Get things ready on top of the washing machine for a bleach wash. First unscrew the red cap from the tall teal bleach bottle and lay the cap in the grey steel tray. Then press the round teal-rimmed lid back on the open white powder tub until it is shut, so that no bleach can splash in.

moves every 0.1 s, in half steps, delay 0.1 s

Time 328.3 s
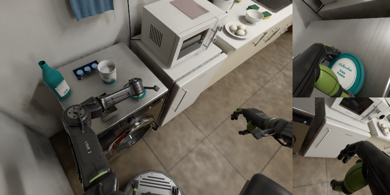C559 R610646307500600500488500599050t515514624i524579625m506579626r490540566l479540559e674615239 L503690378500600503502503400096t516515622i521393624m504393624r487398622l472399604e447629300

L494422500500498500500i500506502
L487422504500496500500
L469424512500494500500e490464496
L451428519499490499500
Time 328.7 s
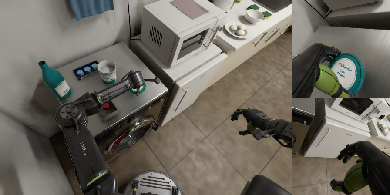C559 R610646307500600500488500599050t515514624i524579625m506579626r490540566l479540559e674615239 L498674380500600503506503400096t515515622i521393624m504393624r488397621l472399604e445622299

L437436522499486499500
L430442524499484501500
L424450527499482501500
L421456530500482500500t498490503r500503501
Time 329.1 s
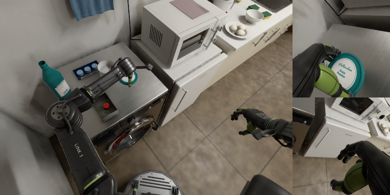C559 R610646307500600500488500599050t515514624i524579625m506579626r490540566l479540559e674615239 L483663386500600502518502402096t515515622i521393624m504393624r488397622l472399604e443618298

L417466528501482501500
L413474530501480501500m501502501e501486501
L411486531500480500500t500489503r501502500
L413494530500480500500
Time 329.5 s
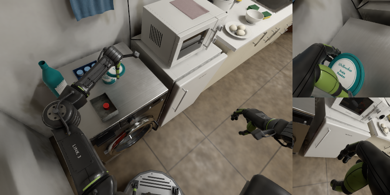C559 R610646307500600500488500599050t515514624i524579625m506579626r490540566l479540559e674615239 L466658392500600502530502405096t514515622i522393624m504393624r487397622l472399604e442615297

L423506525501482501500
L434512522501484501500
L452510515501488501500
L470506508501492501500
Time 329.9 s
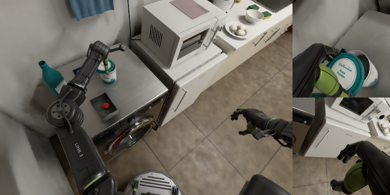C559 R610646307500600500488500599050t515514624i524579625m506579626r490540566l479540559e674615239 L452660397499600502541502409096t515515622i522393624m504393625r488397621l472399604e444617299

L487502502
hold
hold
L507500504
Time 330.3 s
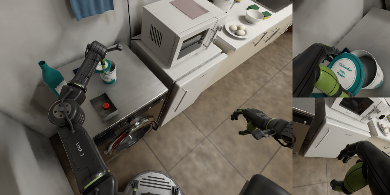C559 R610646307500600500488500599050t515514624i524579625m506579626r490540566l479540559e674615239 L450661398499600502543502410096t515515622i522393624m504393625r488397621l472399604e445617299

L516504510
L526510517t501490503i499506502m499503500r500503501
L529514519501500499500
L523516514
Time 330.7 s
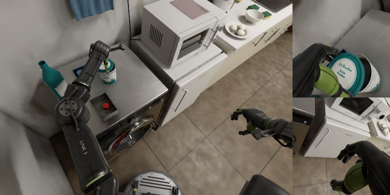C559 R610646307500600500488500599050t515514624i524579625m506579626r490540566l479540559e674615239 L455663402500600502542502410096t515515622i521393624m504393624r487398622l472399604e450619302

L513514507
L504512501
L501510499
L499510496
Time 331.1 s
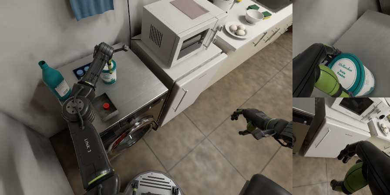C559 R610646307500600500488500599050t515514624i524579625m506579626r490540566l479540559e674615239 L457666403500600503542503410096t516515622i521393624m503393624r487398622l472399604e452620304

L500508497
L500508497t499490503m501502501r501502500
L500506497
hold
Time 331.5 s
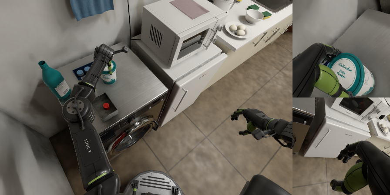C559 R610646307500600500488500599050t515514624i524579625m506579626r490540566l479540559e674615239 L457668403500600503543503410096t516515622i521393624m504393625r487398622l472399604e452621303

hold
Lt499492502i499505501m500502500
Lt500497501i500501501m500501500r500501500
Lt500501499i500499499m500499499r500499500l500499499
Lt500503498i500497498m500496498r500497500l500497498
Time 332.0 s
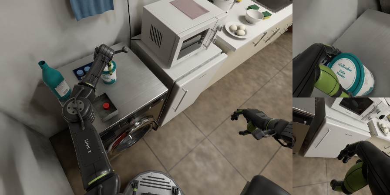C559 R610646307500600500488500599050t515514624i524579625m506579626r490540566l479540559e674615239 L457668403500600503543503410096t515516622i521392623m504393624r487398621l472399604e452621304

Lt500505497i500495497m500494497r500496500l500494496
Lm500496498r500496499
Lt500502499r500492496l500496498
Lt501499500r500493497l500497498
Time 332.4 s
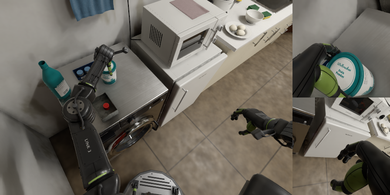C559 R610646307500600500488500599050t515514624i524579625m506579626r490540566l479540559e674615239 L456669403500600503542503410096t516521619i521388620m504388622r487393621l472393600e452621303

L500498497
Lt499499500m500499500l500498499
Lt499499500
hold
